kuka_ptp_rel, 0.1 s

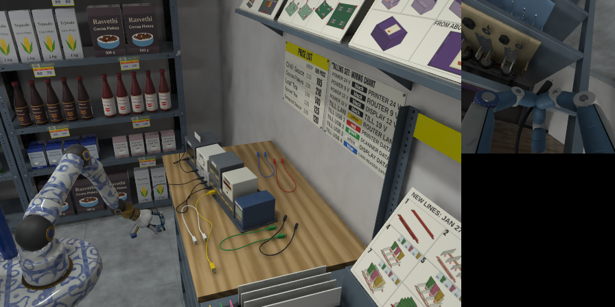R joints -60 66 -14 102 -114 31 91, 529 308 670, 73 -5 -68, 17 98 11, 0, tips 0 -9 133, 5 3 132, -8 6 134. Torso joints 478. Base. Camera 238 -1099 1790, 38 80 -46, 90 -43 -2

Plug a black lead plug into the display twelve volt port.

PTP_REL {A1 1.06, A2 -3.09, A3 1.22, A4 2.17, A5 0.56, A6 0.45, A7 3.91}
GRIP(0.0)
